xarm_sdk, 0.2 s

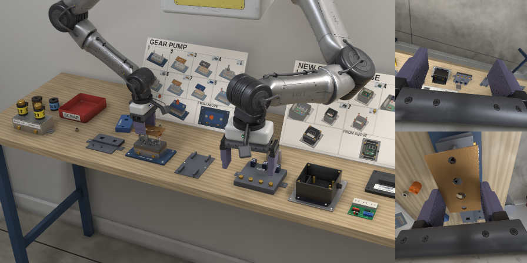R 19 -271 112, -1 0 -100, 99 -12 -1, 56. L 585 258 414, 0 0 -100, 0 -100 0, 94. Base. Camera 1737 584 1206, -80 -31 -51, -34 94 -4
right.set_servo_cartesian([18.8, -271.0, 112.1, -179.5, 0.1, 83.1])
right.set_gripper_position(503)
left.set_servo_cartesian([584.9, 257.9, 414.1, -180.0, 0.0, 0.0])
left.set_gripper_position(850)
base.move(0.0, 0.0, 0.0)

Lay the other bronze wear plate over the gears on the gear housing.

right.set_servo_cartesian([18.8, -271.6, 107.4, -179.5, 0.1, 83.1])
right.set_gripper_position(413)
base.move(0.0, 0.1, 0.0)
